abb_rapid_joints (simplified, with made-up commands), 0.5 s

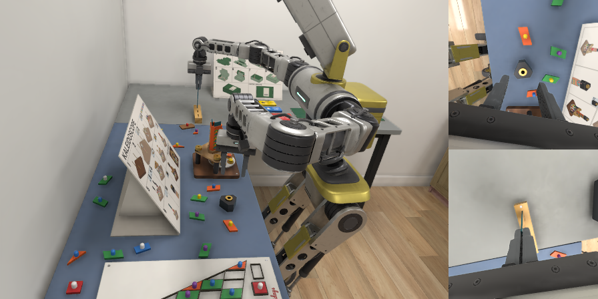R joints 94 77 -97 50 -88 89 -116, 385 -656 139, 0 0 -100, -100 2 0, 1. L joints 103 40 -100 128 -84 82 -16, 321 116 152, 0 0 -100, 98 -22 0, 49. Torso joints 375. Base. Camera 489 899 675, -15 -86 -49, -99 12 9
T_ROB_R: MoveAbsJ [94.4,76.9,-96.6,50.0,-87.6,88.7,-116.1], v10, fine, tool0;
T_ROB_R: g_MoveTo 1.4;
T_ROB_L: MoveAbsJ [102.5,40.2,-100.5,128.3,-83.8,82.5,-15.9], v10, fine, tool0;
T_ROB_L: g_MoveTo 48.9;
Set_torso [374.7];
Set_base [0.0,0.0,0.0];

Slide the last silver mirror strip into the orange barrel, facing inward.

T_ROB_R: MoveAbsJ [101.9,84.2,-90.9,77.2,-91.4,100.7,-76.0], v300, fine, tool0;
T_ROB_R: g_MoveTo 0.4;
Set_base [-0.1,0.0,0.0];
